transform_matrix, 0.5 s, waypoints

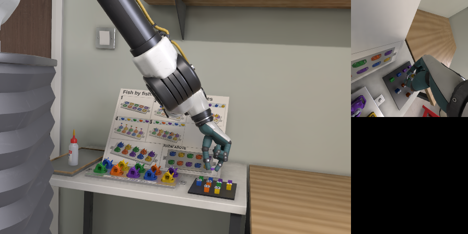R 296 -594 59, -24 16 -96, 1 -99 -17, 5, tips 15 32 125, 15 60 126, 7 44 71, -10 40 63, -22 39 57. Base. Camera -623 -263 336, 97 -21 -13, -21 -98 6
matrix: 0.972 0.008 -0.236 0.296 0.047 -0.986 0.160 -0.594 -0.231 -0.166 -0.959 0.059; gripper: 0.005; thumb: 0.015 0.032 0.125; index: 0.015 0.060 0.126; middle: 0.007 0.044 0.071; ring: -0.010 0.040 0.063; little: -0.022 0.039 0.057
base: 0.000 0.000 0.000

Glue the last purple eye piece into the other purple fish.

matrix: 0.762 0.477 -0.437 0.312 0.602 -0.770 0.210 -0.537 -0.237 -0.424 -0.874 0.066; gripper: 0.000; thumb: 0.015 0.035 0.124; index: 0.016 0.058 0.125; little: -0.021 0.039 0.057
